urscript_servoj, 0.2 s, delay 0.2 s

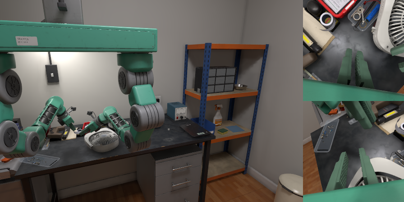R joints -10 -35 54 77 73 -81 137, 439 19 113, 29 78 -56, 93 -36 0, 26. L joints -12 -20 61 64 46 -99 158, 516 62 112, 31 -34 -89, -89 -44 -14, 10. Torso joints 285. Base. Camera -690 -39 623, 90 -35 -27, -36 -93 0
servoj([-0.1760, -0.6140, 0.9482, 1.3453, 1.2772, -1.4200, 2.3920]) # right
rq_move(192) # right
servoj([-0.2089, -0.3539, 1.0634, 1.1198, 0.8052, -1.7309, 2.7579]) # left
rq_move(230) # left
set_torso([0.285])
set_base([0.000, 0.000, 0.0000])

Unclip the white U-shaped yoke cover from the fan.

servoj([-0.1785, -0.6134, 0.9476, 1.3447, 1.2776, -1.4170, 2.3916]) # right
servoj([-0.2074, -0.3551, 1.0643, 1.1209, 0.8038, -1.7331, 2.7577]) # left
set_base([-0.001, -0.100, 0.0014])
